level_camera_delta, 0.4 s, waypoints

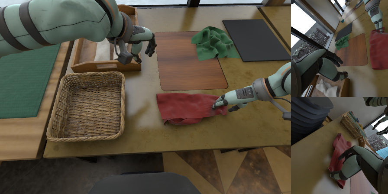R 273 448 203, -1 100 1, -99 -1 12, 28, tips 13 11 104, 13 68 105, 5 37 62. L 0 311 308, 6 100 6, -73 9 -68, 27, tips 13 -20 104, 18 -59 105, 4 -59 105. Base. Head -3 46. Camera 483, 1 88 48, 100 -1 0

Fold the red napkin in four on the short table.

R501490500499501499501t500500500i500500500m500500500 L500500500500500500501t500500500i500499500m500500500 B500500500
